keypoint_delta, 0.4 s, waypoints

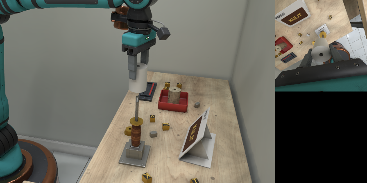R 12 306 717, 0 100 1, -52 0 -85, 53. Camera 614, 2 46 89, 100 -3 0

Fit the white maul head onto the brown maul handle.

R500510485496500490504499508
